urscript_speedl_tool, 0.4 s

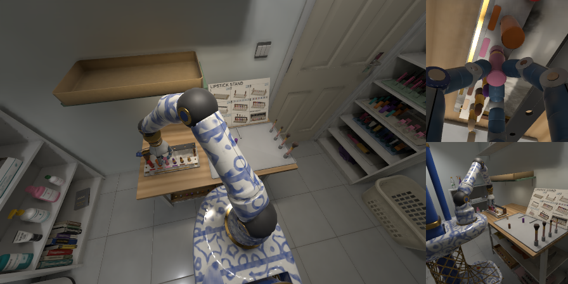R -263 675 386, -1 100 -1, -2 1 100, 14, tips 0 -15 146, 13 7 146, -13 7 146. Base. Head -11 54. Camera 771, 0 80 59, 100 0 0

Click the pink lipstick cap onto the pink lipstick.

speedl(in_tool([0.000, 0.001, 0.023, 0.00, 0.00, 0.00]), a=5)
rq_move(255)
set_thumb([0.000, 0.000, 0.000])
set_index([0.000, 0.000, 0.000])
set_middle([0.000, 0.000, 0.000])
set_base([0.000, 0.000, 0.000])
set_head([0.00, 0.00])
